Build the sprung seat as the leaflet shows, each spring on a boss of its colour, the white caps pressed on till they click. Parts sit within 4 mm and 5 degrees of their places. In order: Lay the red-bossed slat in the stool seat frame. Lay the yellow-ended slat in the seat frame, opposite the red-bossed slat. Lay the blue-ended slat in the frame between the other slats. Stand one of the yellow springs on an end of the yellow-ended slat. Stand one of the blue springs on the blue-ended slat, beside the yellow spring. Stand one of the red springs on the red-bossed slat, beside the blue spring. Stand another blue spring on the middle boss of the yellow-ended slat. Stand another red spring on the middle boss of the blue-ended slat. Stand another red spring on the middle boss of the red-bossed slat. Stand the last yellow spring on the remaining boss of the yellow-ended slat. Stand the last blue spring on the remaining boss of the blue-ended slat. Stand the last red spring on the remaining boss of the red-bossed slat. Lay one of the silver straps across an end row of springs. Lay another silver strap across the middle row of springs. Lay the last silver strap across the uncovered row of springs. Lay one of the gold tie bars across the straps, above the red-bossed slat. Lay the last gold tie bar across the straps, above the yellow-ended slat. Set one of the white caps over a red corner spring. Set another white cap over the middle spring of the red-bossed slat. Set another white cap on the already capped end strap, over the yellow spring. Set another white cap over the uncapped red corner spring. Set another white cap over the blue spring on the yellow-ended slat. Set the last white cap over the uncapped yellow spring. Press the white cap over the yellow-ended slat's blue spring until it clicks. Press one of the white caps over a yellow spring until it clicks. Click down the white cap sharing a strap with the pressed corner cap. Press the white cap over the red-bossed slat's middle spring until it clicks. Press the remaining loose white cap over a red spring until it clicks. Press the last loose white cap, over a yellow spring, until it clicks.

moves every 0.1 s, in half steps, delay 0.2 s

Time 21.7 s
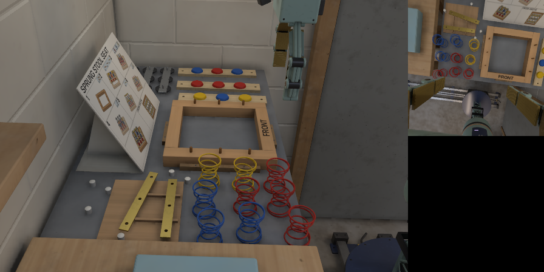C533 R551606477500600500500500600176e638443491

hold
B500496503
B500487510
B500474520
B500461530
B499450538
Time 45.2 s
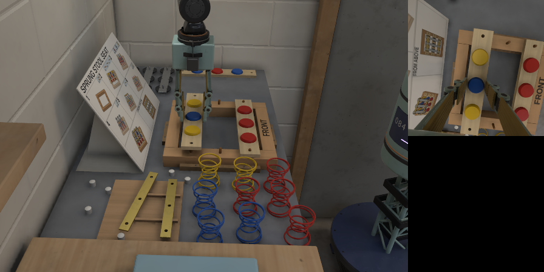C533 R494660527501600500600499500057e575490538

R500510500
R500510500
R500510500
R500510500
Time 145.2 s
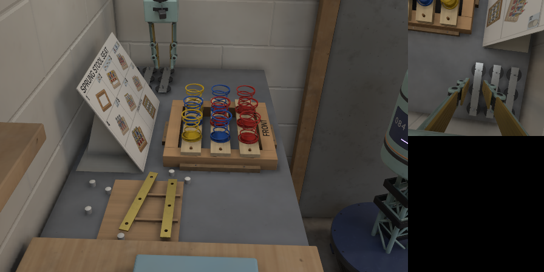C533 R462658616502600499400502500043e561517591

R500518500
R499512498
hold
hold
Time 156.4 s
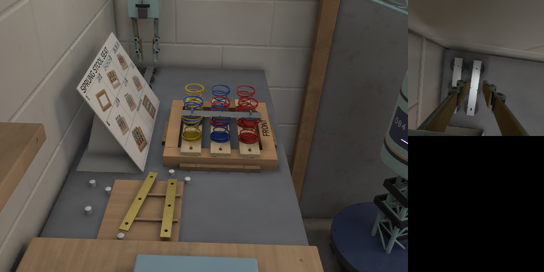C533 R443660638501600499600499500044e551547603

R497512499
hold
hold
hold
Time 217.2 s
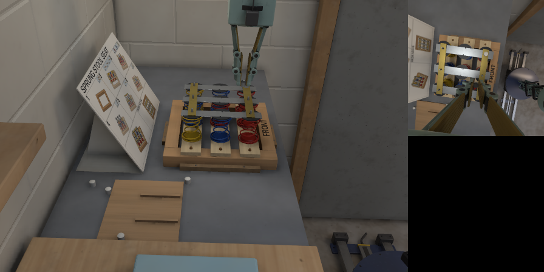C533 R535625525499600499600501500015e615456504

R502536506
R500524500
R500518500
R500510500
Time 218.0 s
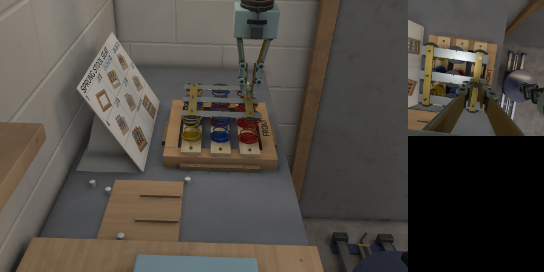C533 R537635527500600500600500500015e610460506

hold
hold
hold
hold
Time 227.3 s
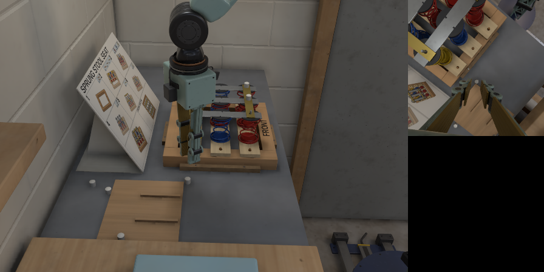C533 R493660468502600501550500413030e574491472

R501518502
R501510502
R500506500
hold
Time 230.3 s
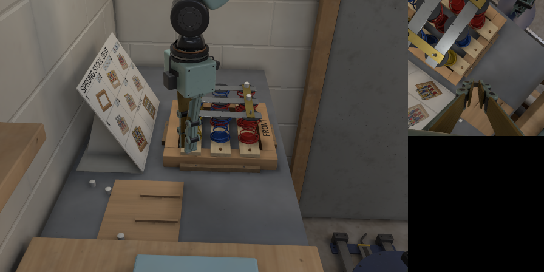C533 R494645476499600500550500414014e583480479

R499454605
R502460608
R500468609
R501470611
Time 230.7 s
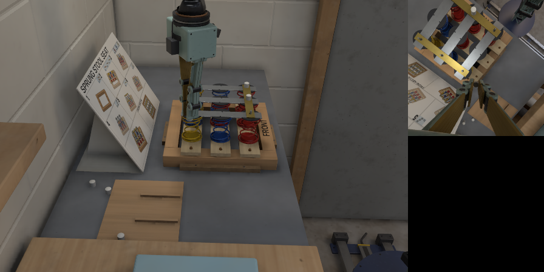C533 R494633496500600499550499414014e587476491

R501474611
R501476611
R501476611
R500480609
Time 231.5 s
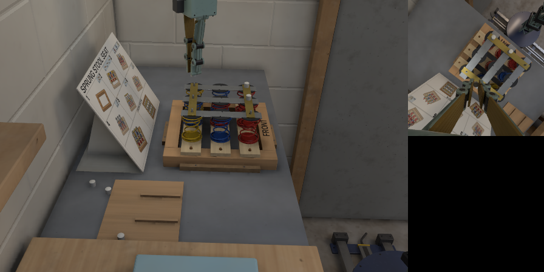C533 R494623541500600499550499414014e591477514

R499550520
R500536506
R500524500
R499518498
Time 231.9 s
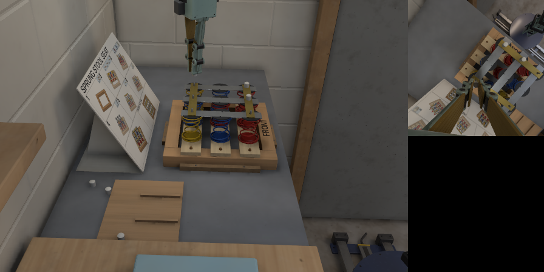C533 R494631549501600500550499414014e588482518

R499510498
R500506500
hold
hold
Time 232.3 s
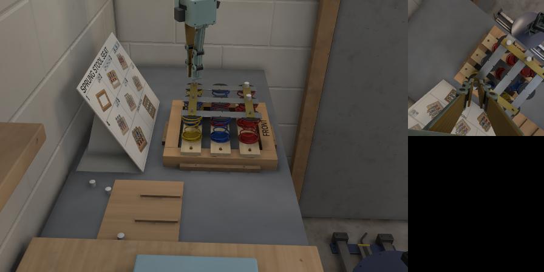C533 R494634548500600500550500414014e587482518

R502500499
hold
hold
R500502500
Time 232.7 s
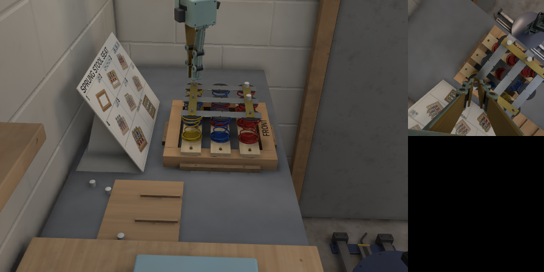C533 R494634549500600500550500414014e587482518

R502504499
R502506499
R500508500
R500512500
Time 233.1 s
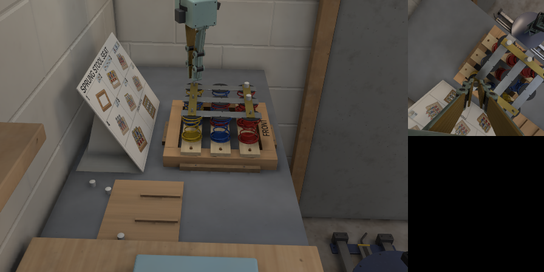C533 R495635548500600500550500414014e587483518

R500514500
R500510500
R500508500
hold
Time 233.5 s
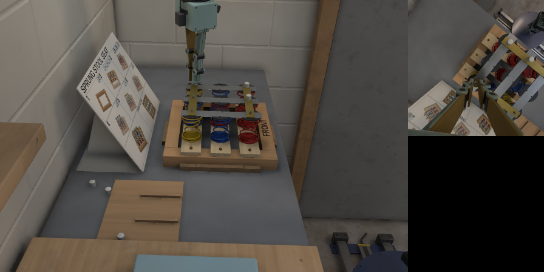C533 R495637548500600500550500414014e586483518

hold
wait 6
R500500500500502500516
hold
hold
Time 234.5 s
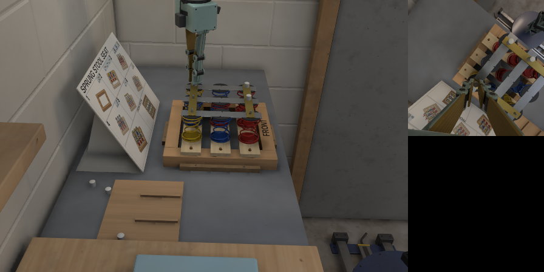C533 R495637548500600500550500413014e586484518

hold
hold
hold
hold
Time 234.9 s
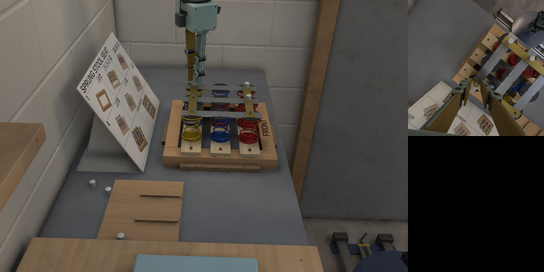C533 R495637548500600500549500413031e586484518

hold
R500486500
R497472499500498500500
R492458484500494500500
R483458466500490500500
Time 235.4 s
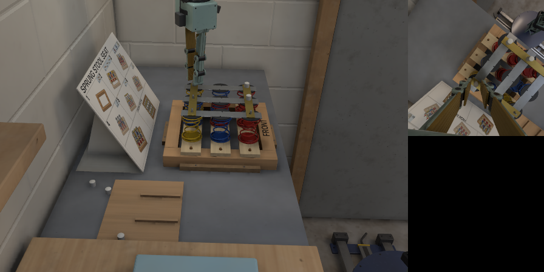C533 R495635548500600500550500413031e587483518

R472474442502484499500
R462492427504476499500
R454506413504468499500
R453506404504466499500
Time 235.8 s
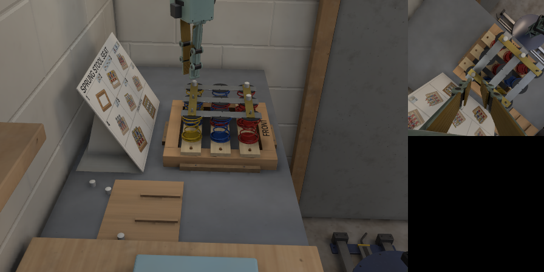C533 R488629536500600502562501421031e586481511

R453506402503464501500
R450506401503464501500
R451506403502464499500
R448508402502466499500
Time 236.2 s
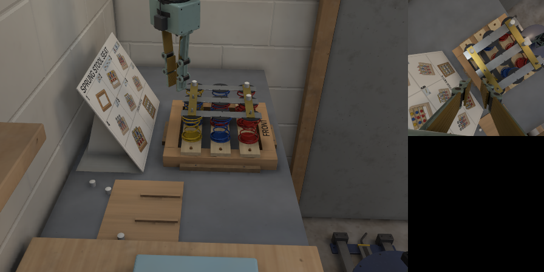C533 R479630518500600504578502437031e579485499

R451508403502466499500
R453506402502466499500
R450506401500464500500
R451506403502464499500
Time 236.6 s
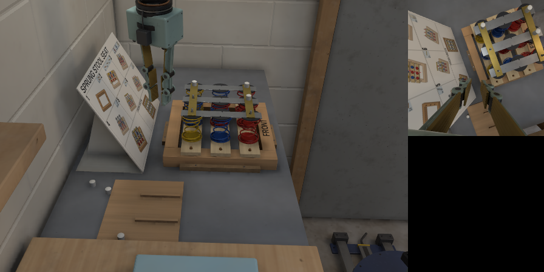C533 R469631498501600507591502459031e573492487

R451506405502464499500
R451508403502466499500
R444516408502466499500
R436524415502468499500
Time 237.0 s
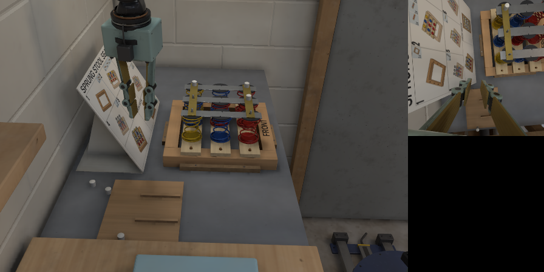C533 R459632477501600509599500484031e566501475

R426536434500478500500
R420548451
R417558472
R419562484
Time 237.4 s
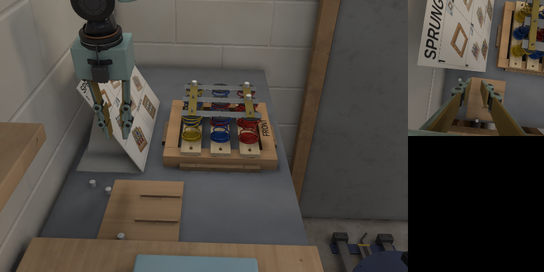C533 R444638463502599511600498500031e555520466

R433568493
R448576498
R469580503
R486574508
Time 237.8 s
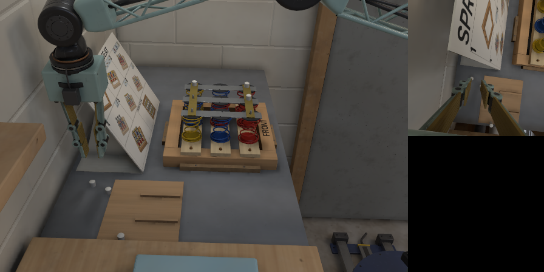C533 R431652460502599510600498500031e545547464

R497556508
R500538504500500504500
R499520503
R500510500
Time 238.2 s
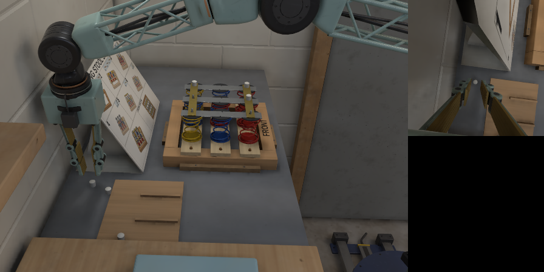C533 R429664461501600510600499500031e543553464

hold
R500502500
hold
hold
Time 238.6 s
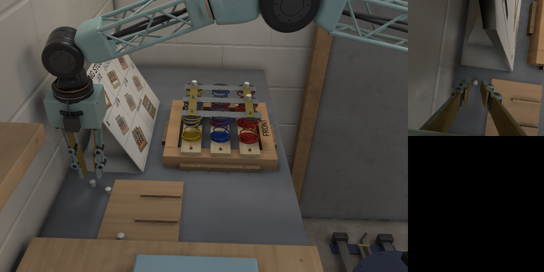C533 R429666461500600510600500500031e543552464

R498514501
R499528503
R499538503
R500534500
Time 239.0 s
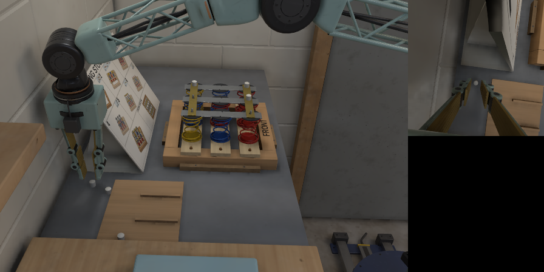C533 R429669461500600510600500500031e543554464

R500524500
R500514500
R500502500
R500500500500500500470
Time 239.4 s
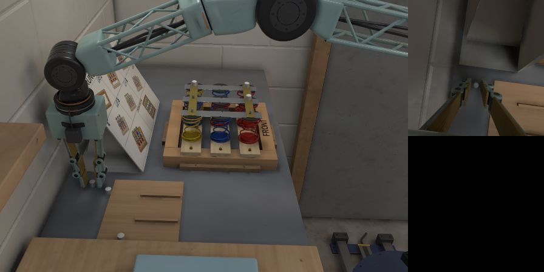C533 R429674461500600510600500500031e542557464

hold
R500500500
hold
hold
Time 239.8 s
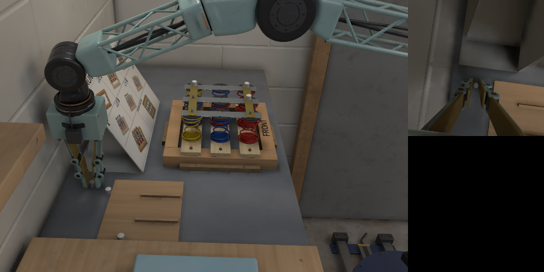C533 R429674461500600510600500500015e542557464

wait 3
R500486500
R501468497
R503444497
R509432496
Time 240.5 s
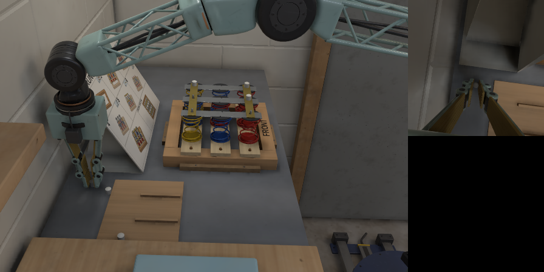C533 R429672461500600510600500500015e542555464

R534434500
R562448505
R581460512
R592462517
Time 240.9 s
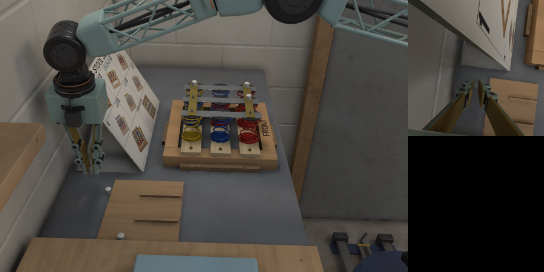C533 R435659461499599510600501500015e548538464

R597466525
R602464532
R602464538
R600462544
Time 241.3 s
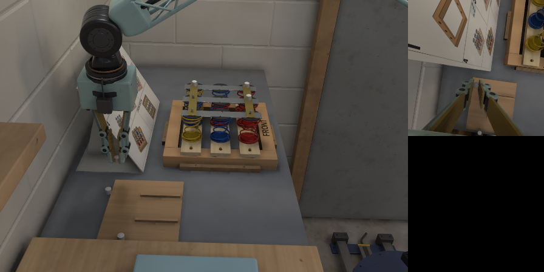C533 R453653465498599510600502500015e560510467

R597464549
R597464549
R597464549
R597464549
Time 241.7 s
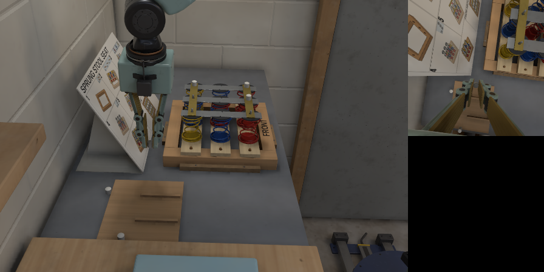C533 R473645474498600510600502500015e574491473

R597464549
R597466549
R597464549
R598464551
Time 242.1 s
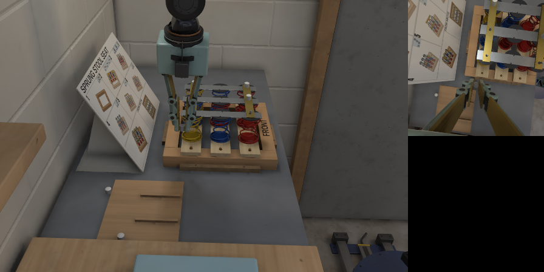C533 R494638483498600509600502500015e588475478

R596464549
R596466549
R595466548
R592466546
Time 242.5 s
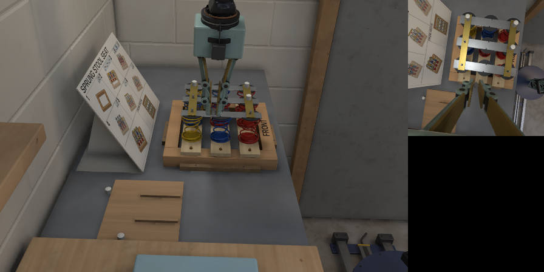C533 R514631494498600509600502500015e603463484

R580472542
R565484535
R540512526
R516540515
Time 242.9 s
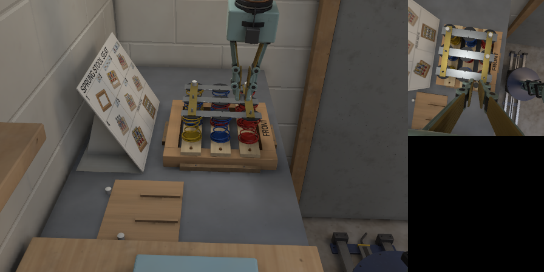C533 R533624502498600509600502500015e616454488

R503550507
R499540503
R498524501
R498518501
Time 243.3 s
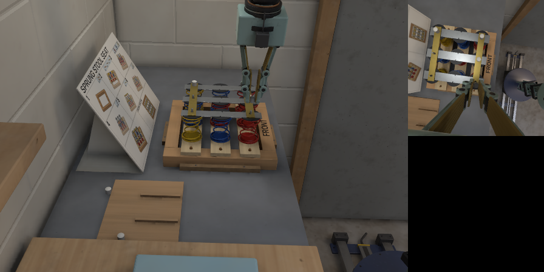C533 R537632505501600510600499500015e611457489

R501512502
R500508500
R500504500
hold
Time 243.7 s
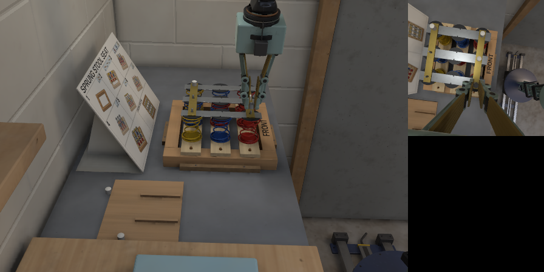C533 R537635505500600510600500500015e609458490

hold
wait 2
R500502500
R500506500
R500510500
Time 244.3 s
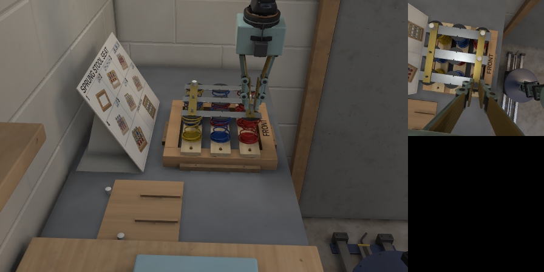C533 R537635505500600510600500500015e609458490

R500512500
R500512500
R500510500
R500508500
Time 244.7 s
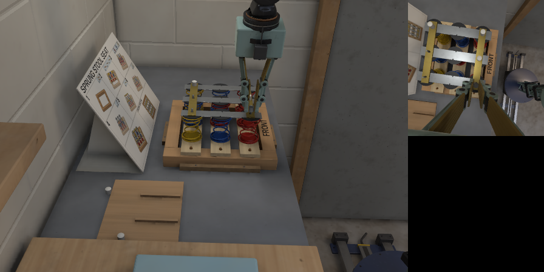C533 R537638505500600510600500500015e608460490

hold
R500502500
hold
hold
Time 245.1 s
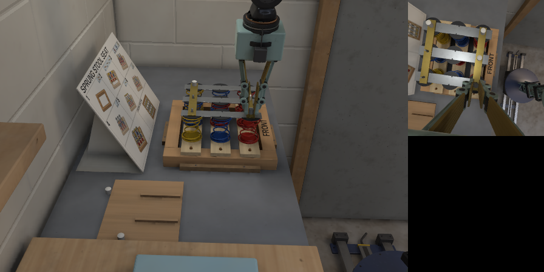C533 R537639505500600510600500500015e607460490

R500500500500500500515
hold
hold
hold
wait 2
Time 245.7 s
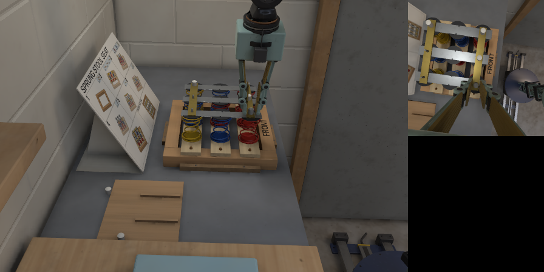C533 R537639505500600510600500500030e607460490

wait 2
R499486498
R499470496
R493458488
R482462475
R464484456497500499500
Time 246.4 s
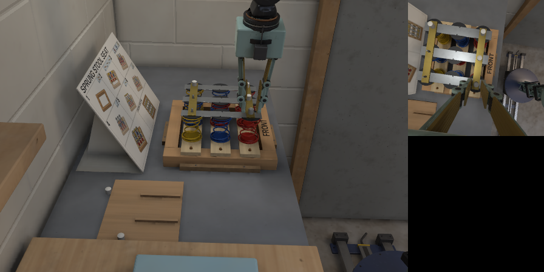C533 R537635505500600510600500500030e610458489

R448506441
R434520427
R428524416498500501500
R426522412496498501500
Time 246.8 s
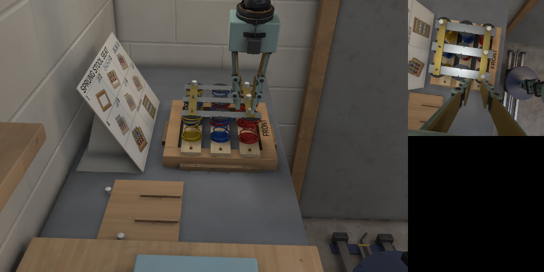C533 R528632495501600509600499500030e605461483

R424524413494498502500
R424524413
R424524413495500504500
R424522413495500504500
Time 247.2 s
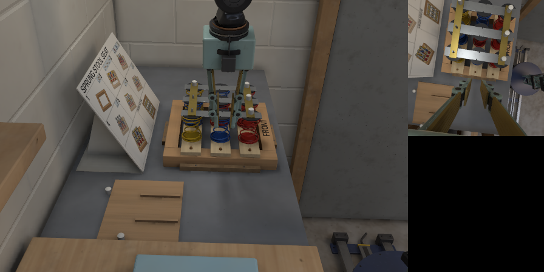C533 R513637477502600508600498500030e593470474

R422522412493500505500
R424524411
R424524413495500504500
R424524411495500504500
